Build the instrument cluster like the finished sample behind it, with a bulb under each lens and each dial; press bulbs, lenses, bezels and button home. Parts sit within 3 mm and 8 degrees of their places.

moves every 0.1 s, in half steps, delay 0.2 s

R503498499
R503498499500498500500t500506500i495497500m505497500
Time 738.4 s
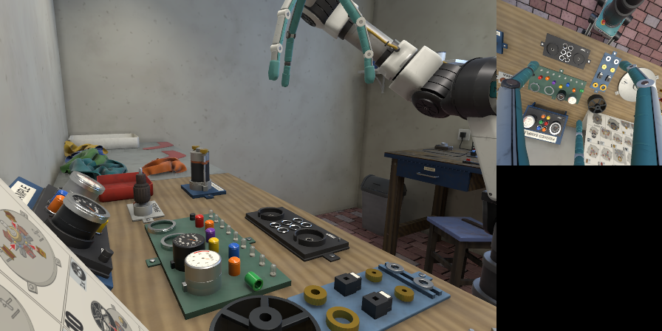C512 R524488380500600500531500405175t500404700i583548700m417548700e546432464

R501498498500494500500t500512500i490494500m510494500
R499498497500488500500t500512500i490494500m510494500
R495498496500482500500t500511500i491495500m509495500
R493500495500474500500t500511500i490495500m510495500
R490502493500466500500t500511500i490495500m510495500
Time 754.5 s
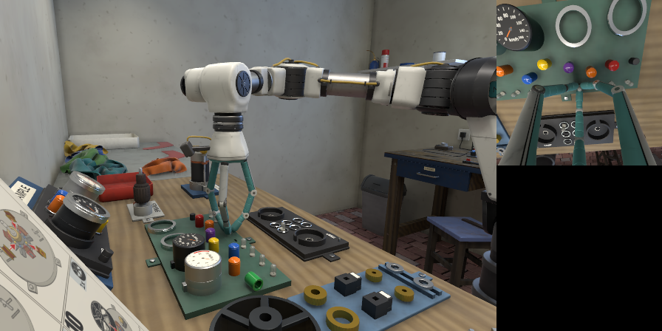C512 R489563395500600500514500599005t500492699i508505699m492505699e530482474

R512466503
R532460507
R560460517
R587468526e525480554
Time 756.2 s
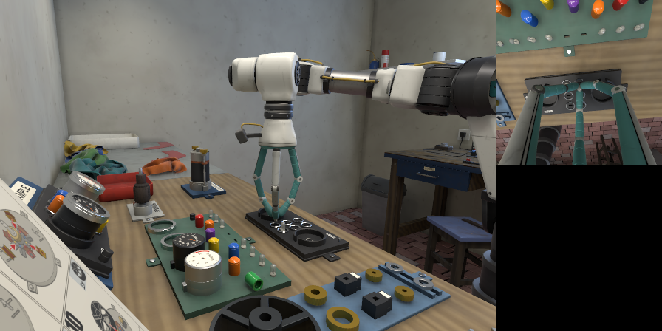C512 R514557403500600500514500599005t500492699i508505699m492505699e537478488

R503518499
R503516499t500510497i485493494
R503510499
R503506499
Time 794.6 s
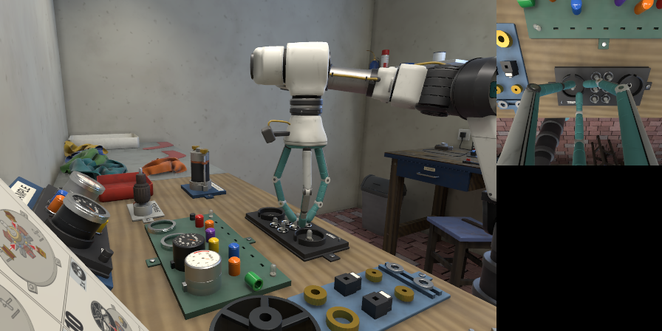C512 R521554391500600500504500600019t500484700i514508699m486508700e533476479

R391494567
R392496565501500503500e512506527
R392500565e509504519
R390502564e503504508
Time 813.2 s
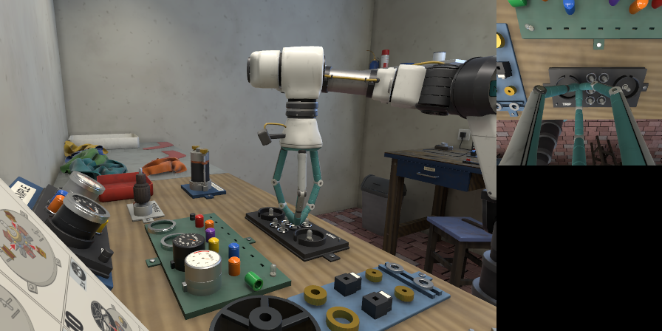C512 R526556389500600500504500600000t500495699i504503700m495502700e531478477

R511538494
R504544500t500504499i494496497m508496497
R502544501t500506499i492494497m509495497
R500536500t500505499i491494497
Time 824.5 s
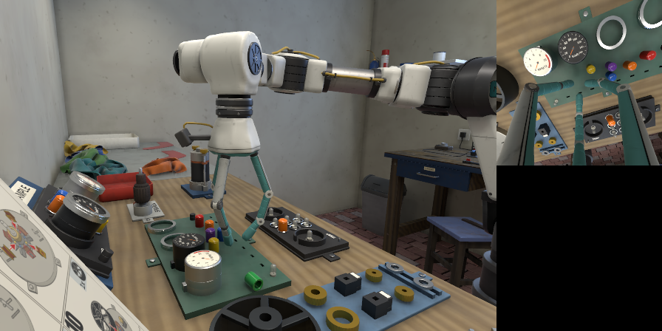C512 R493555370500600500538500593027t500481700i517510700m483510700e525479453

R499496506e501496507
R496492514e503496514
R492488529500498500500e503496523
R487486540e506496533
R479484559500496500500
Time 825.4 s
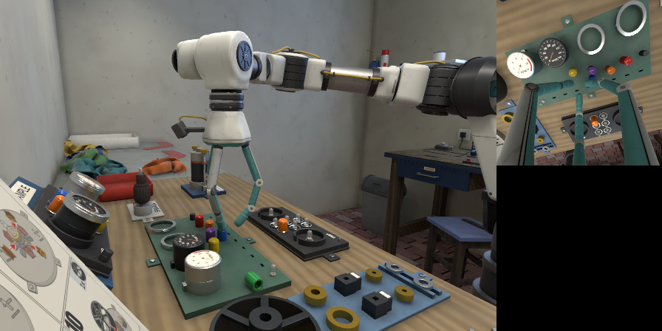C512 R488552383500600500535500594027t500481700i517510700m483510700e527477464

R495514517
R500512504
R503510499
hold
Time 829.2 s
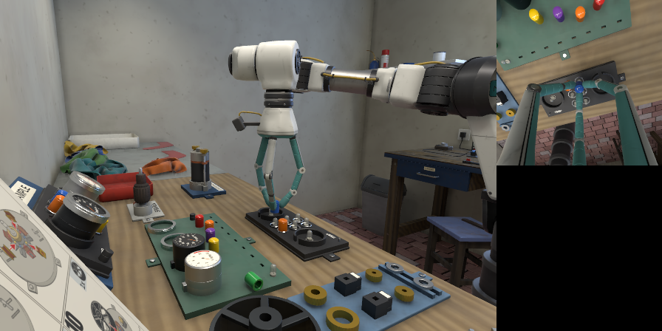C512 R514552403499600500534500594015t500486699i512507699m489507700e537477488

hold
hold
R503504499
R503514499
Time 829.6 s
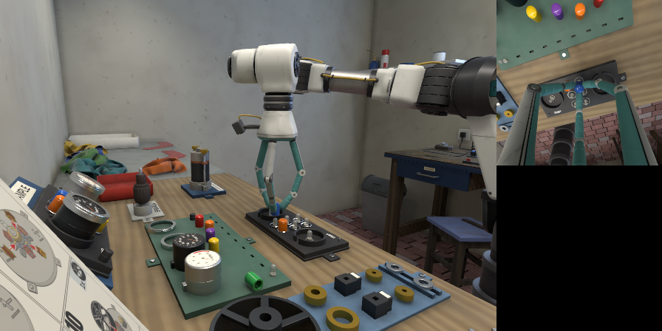C512 R514553403500600500534500594015t500486699i512507699m489507700e537477488

R503524499
R503530499
R503526499
R503520499
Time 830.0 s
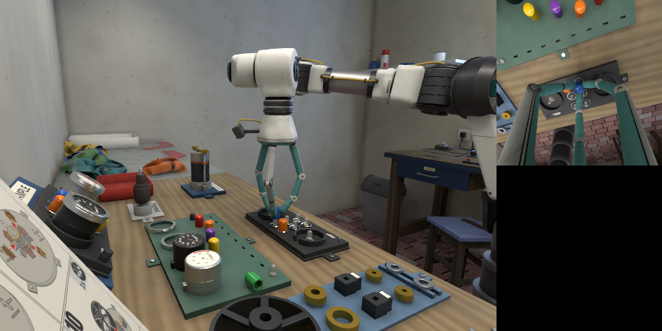C512 R514556403500600500534500594015t500486699i512507699m489507700e537479488

R503510499
R503506499
hold
hold
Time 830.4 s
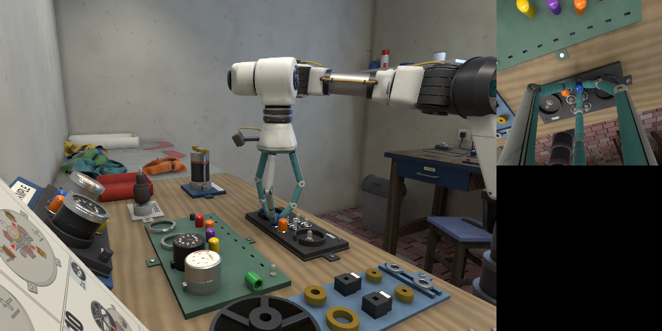C512 R514559403500600500534500594015t500486699i512507699m489507700e536480488

hold
Rt500504499i495496498m505496498
Rt500501500i498499500m502499500
Rt500499500i501500500m499500500
Rt500499500i501501500m499501500
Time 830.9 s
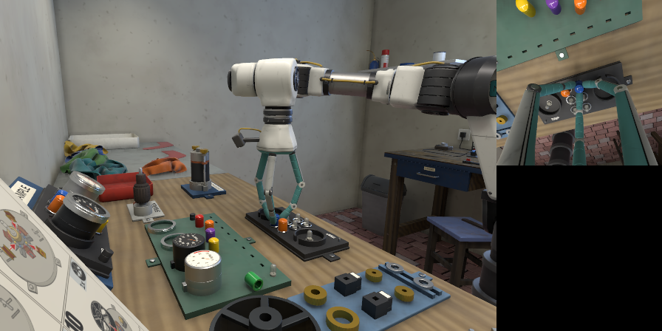C512 R514560403500600500534500594015t500486699i512506699m488507700e536480488

Rt500498500i502501500m498501500
Rt500498500i502502500m498501500
Rt500497500i503502500m498501500
Rt500498500m497502500
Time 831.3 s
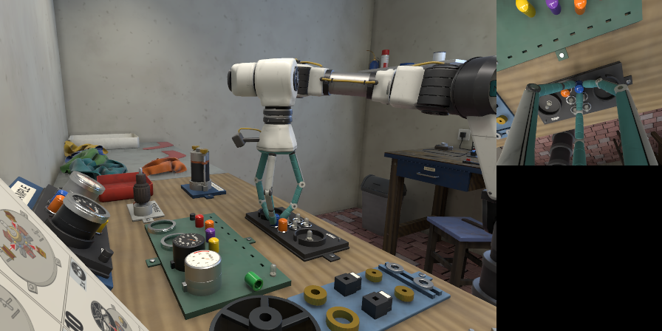C512 R514560403500600500534500594019t500484699i514508700m487508700e536480488

hold
Rm498501500
R503496499
R503488499
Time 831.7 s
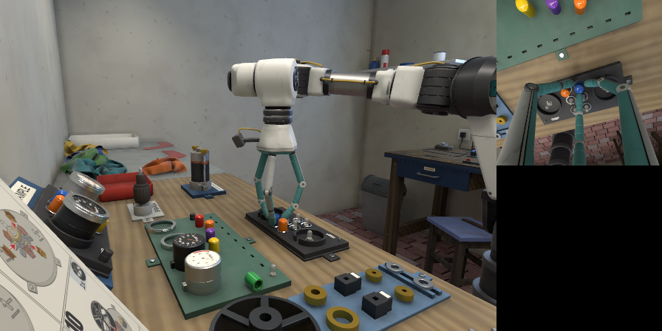C512 R514560403500600500534500594026t500481699i516509700m483510700e536480488

R501476498
R492464499499498502500m500499499
R477456499
R444460500500496500500e496486490
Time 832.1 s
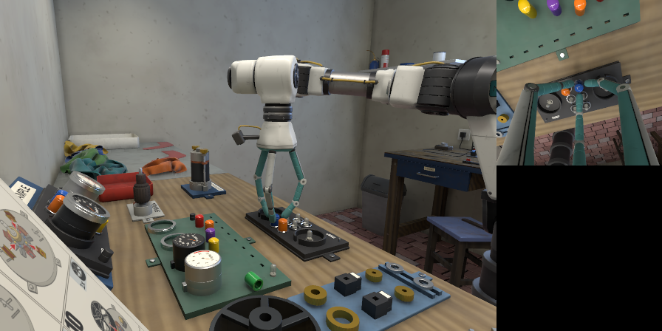C512 R513557403500600500534500594026t500481699i516509700m483510700e537479488

R412470502500494500500e490490478
R387484504500494500500e485496470
R379492503500492500500e482500462
R378498505
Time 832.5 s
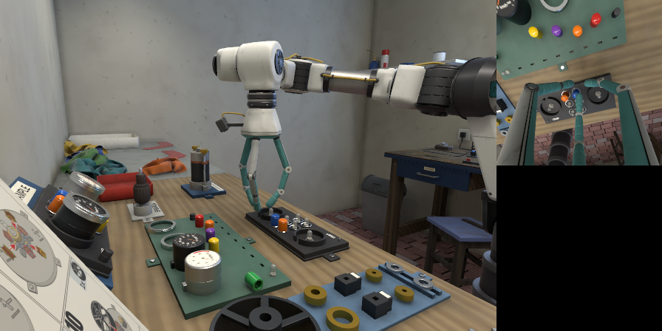C512 R500551403500600500531500595025t500481699i517509700m483509699e535477485

R384504503501492503500
R399508502501494503500
R420512503501494503500
R447514501
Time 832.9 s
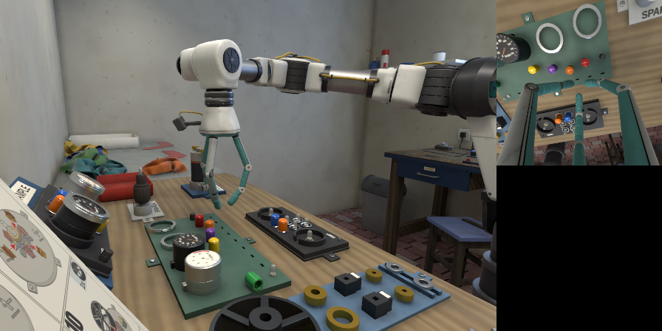C512 R480552405501600500527500596025t500481699i517509700m483509699e531478477

R470514500
R487512499
R496508498
R501504498
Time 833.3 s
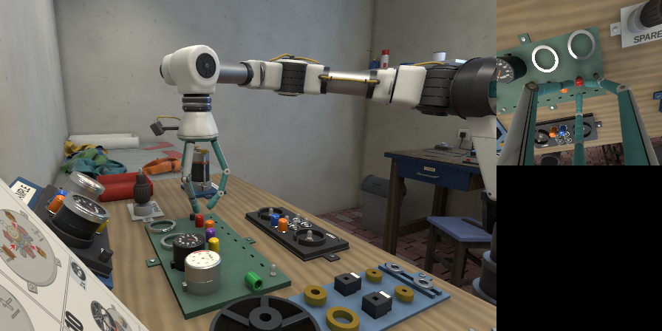C512 R472555405501600500526499597025t500481699i517509700m483509699e530479473

hold
hold
hold
R504510500
R504522500
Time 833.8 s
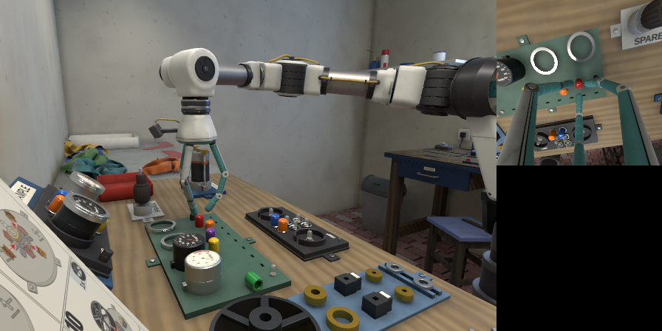C512 R472555405500600500526500597025t500481699i517509700m483509699e530480473

R504528500
R503524499
R503516499
R503510499
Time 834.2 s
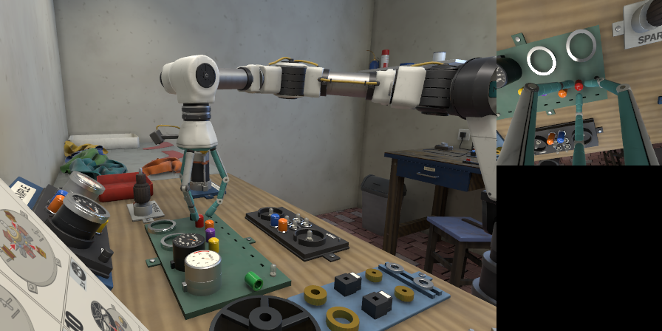C512 R472559405500600500526500597025t500481699i517509700m483509699e529482473

hold
hold
hold
Rt500502500i497498500m502499500
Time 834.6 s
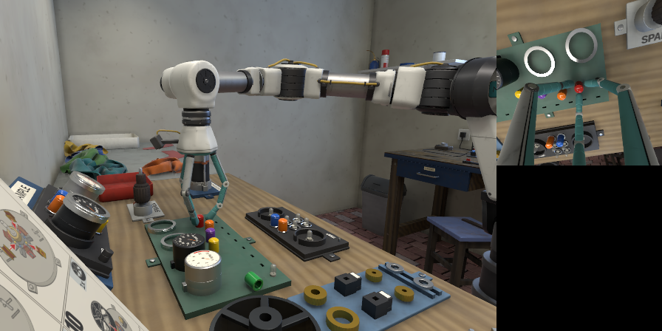C512 R472561405500600500526500597025t500481699i516509700m483509699e529482473

Rt500504500i495497500m504498500
Rt500504500
Rt500504500i495497500m504498500
Rt500505500i495497499m504498500
Rt500501500i497499499m501499500
Rt500505498i493496497m507496497
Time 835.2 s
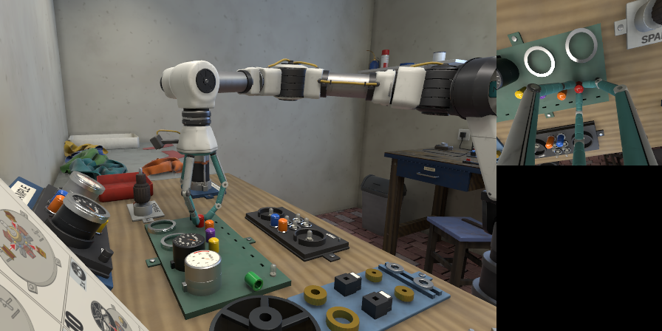C512 R472561405500600500526500597017t500485700i512507700m487508699e529482473

Ri492495497
Ri493495497
R503490499
R505482498
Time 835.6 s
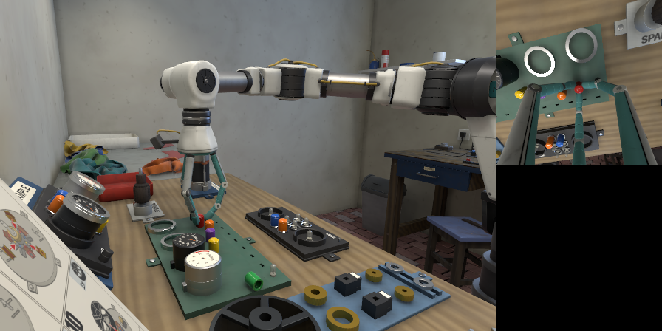C512 R472561405500600500526500597015t500486699i511507700m487507699e529482473

R517472496m506497498
R535468495
R566466493
R595466493
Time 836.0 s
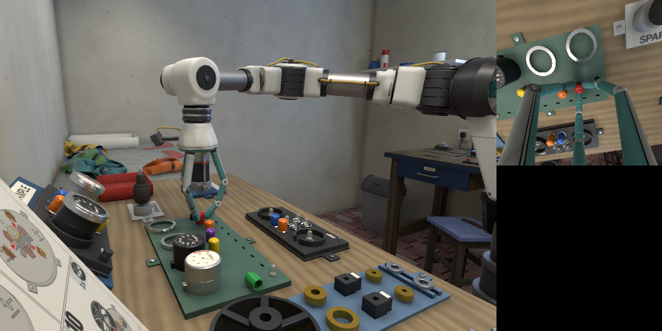C512 R473558405500600500526500597015t500486699i511506700m487507699e530481474

R615470490e523480549
R622474489
R623478487
R623484487
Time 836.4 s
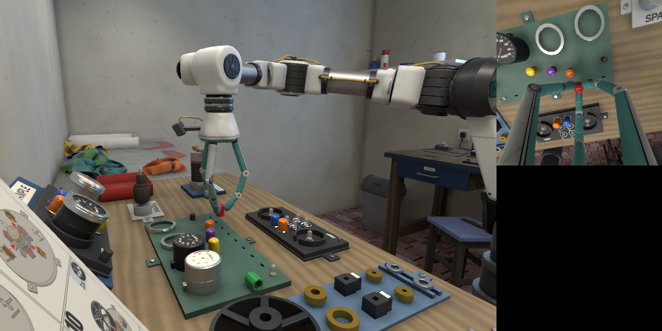C512 R488553403499600500525500597015t500486699i511506700m487507699e533477482

R622488489
R620490488
R606496491
R586502491
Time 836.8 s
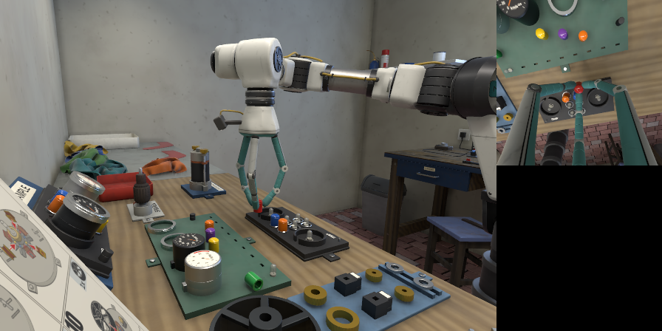C512 R509551401499600500526500597015t500486699i511506700m487507699e536476486

R557508494
R535512495
R517512496
R509510499e503500508
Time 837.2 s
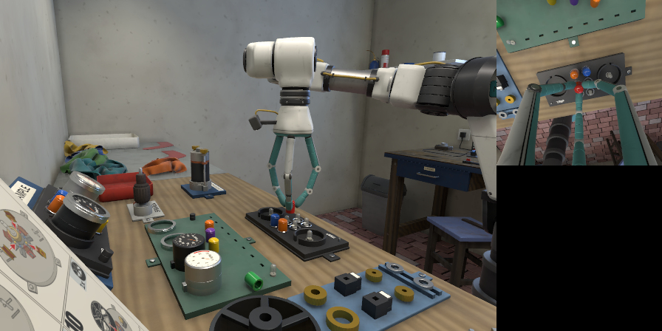C512 R523551400499600500526500597015t500486699i511506700m487507699e536476487

hold
R503500499
hold
hold
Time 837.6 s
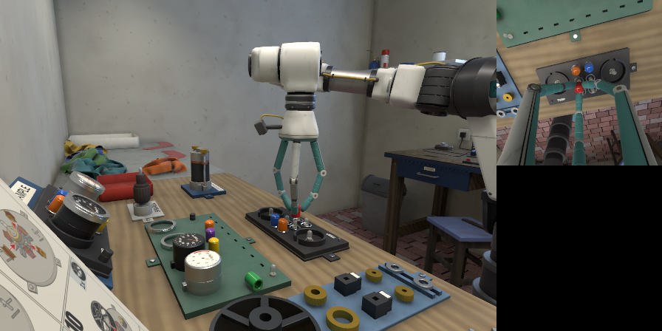C512 R524553400500600500526500597015t500486699i511506700m487507699e537476487

hold
R501506498
R500514500
R500526500
R500530500
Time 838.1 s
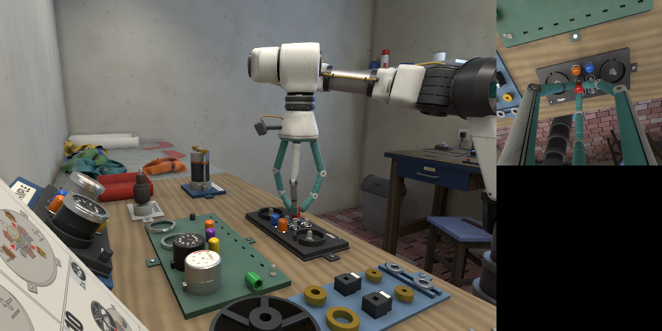C512 R524554400500600500526500597015t500486699i511506700m487507699e536477487

R503528499
R503520499499498502500
R503510499
R503506499
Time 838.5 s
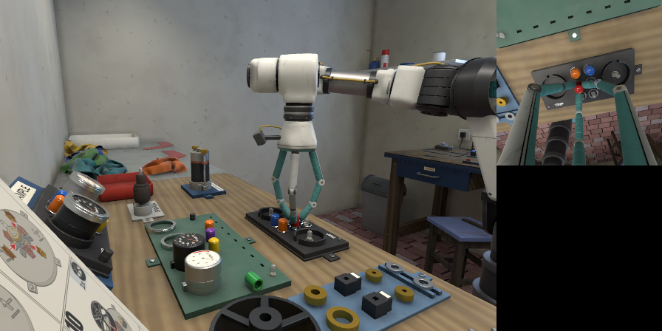C512 R524559400500600500525500597015t500486699i511506700m487507699e536479487

hold
hold
Ri495495498m507498498
hold
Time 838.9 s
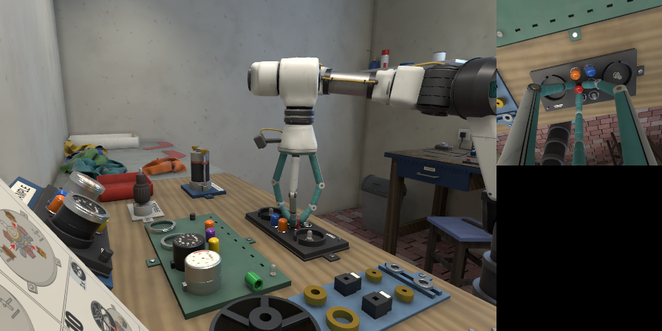C512 R524560400500600500525500597015t500486699i511506699m487507699e536479487

hold
Rt500502499i497498499m503498499
Rt500499500i500501500m500499500
Rm499500500
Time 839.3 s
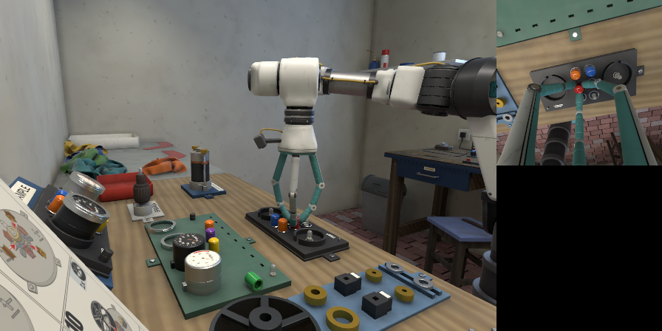C512 R524560400500600500525500597015t500486699i511506700m488508699e536479487

Rt500499500i501501500m498501500
Rt500498500i502501500m498501500
Rt500497500i503501500m497501500
Ri504502500m498501500
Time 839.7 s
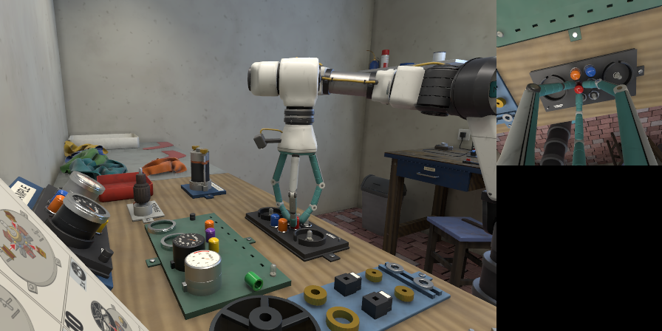C512 R524560400500600500525500597019t500484699i513507700m485508699e536479487

Rt500498500i503502500
R503492499
R503480499
R496468494
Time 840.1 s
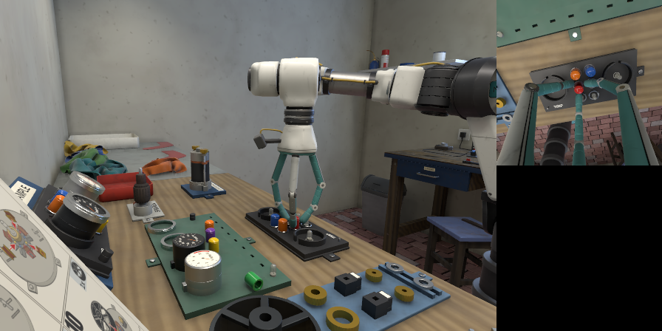C512 R524560400500600500525500597024t500481699i516509700m484509699e536479487

R486458487500498500500
R460458472500492500500
R427466452500486500500
R401478436500482500500e470492428
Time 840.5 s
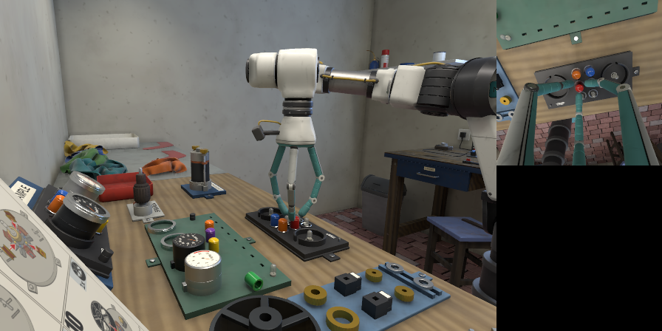C512 R521554398500600500523500597025t500481699i516509700m483509699e535477486

R390490427500480500500m500501500e467494414
R387496428500478500500
R387502428499478502500
R397506434499480502500
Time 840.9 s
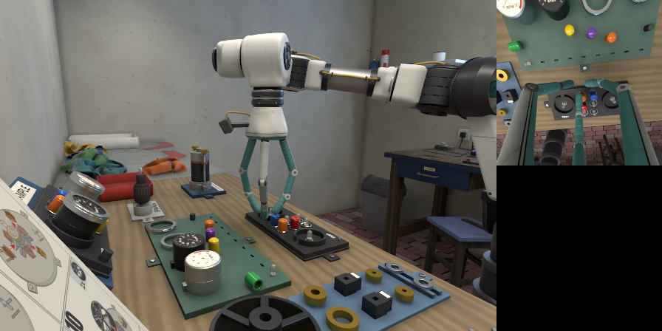C512 R503551387501600500512500599025t500481699i516509700m484510699e530476472

R413510443499484502500
R437512458498488504500
R460514472498492504500
R478514484
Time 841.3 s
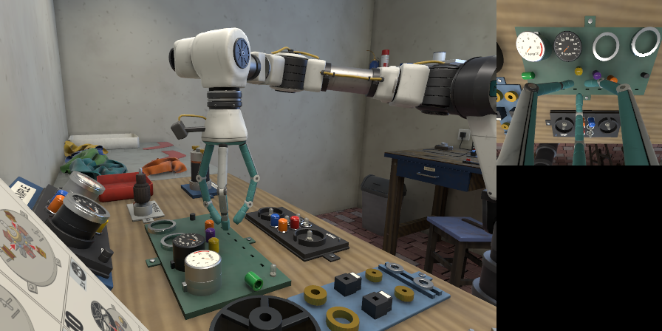C512 R486553377501600500502500600026t500481699i516509700m484510699e526478457

R492510494
R501508498
hold
hold
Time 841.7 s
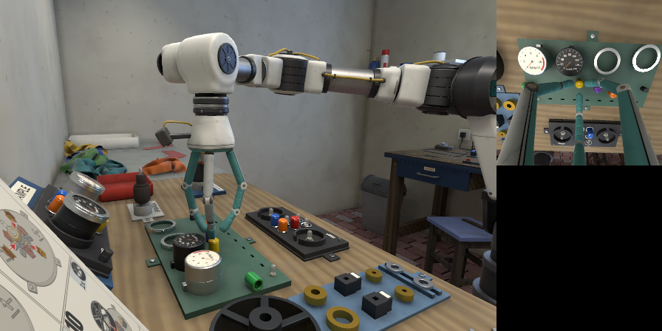C512 R483555376500600500500500600026t500481699i516509700m484510699e525479455

hold
hold
R503510499
R503520499502498501500
R503528499
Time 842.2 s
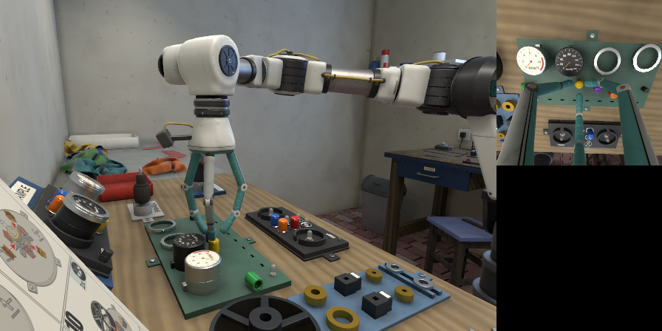C512 R483556376500600499500501600026t500481699i516509700m484510699e525480455

R503524497
R503516499500500500500
R503510499
hold
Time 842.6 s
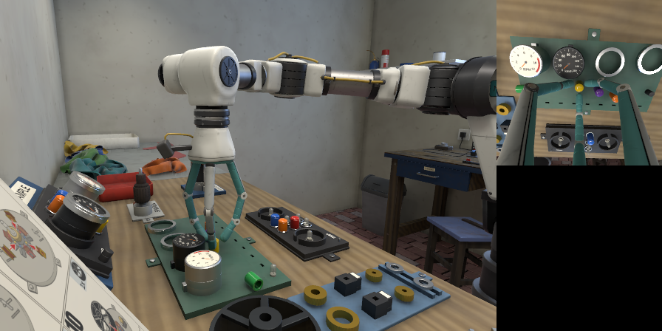C512 R483560375500600500499500600026t500481699i516509700m484510699e525482454

hold
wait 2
Rt500504500i495497499m504498500
hold
Rt500504500i495497500m504498500
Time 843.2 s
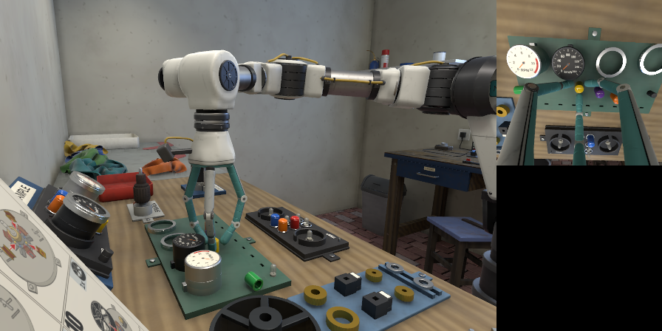C512 R483561376500600500499500600025t500481699i516509700m484510699e525482454

Rt500504500i496498500m504498500
Rt500504500i496498500m504497500
Rt500502499i497498499m503498499
Rt500504498i493496497m507496497
hold
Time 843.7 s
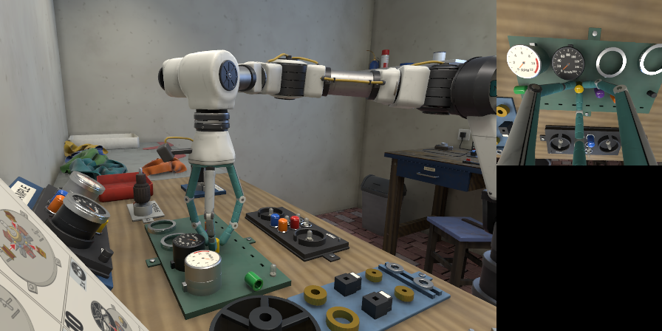C512 R483561375500600500499500600016t500486700i512507700m487508700e525482454

R503494499
R503486499m506496498
R509476504
R523470512
